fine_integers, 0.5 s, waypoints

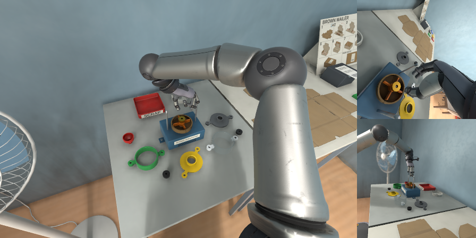R 520 -218 164, -1 0 -100, -19 -98 0, 32, tips 12 17 104, 20 62 105, 5 63 105, -8 34 55. Base. Head -22 48. Camera 124 -31 580, 62 -26 -74, -38 -92 0
52014,-21753,16381,-31273,2982,185,3241,1241,1713,10437,1992,6178,10467,533,6251,10517,-847,3382,5501,0,0,0,-3904,8318

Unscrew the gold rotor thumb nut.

52661,-21048,9843,-31063,4613,87,3413,1280,1584,10444,1992,6253,10442,534,6286,10536,-848,3384,5593,-5,-3,-2,-3879,8321
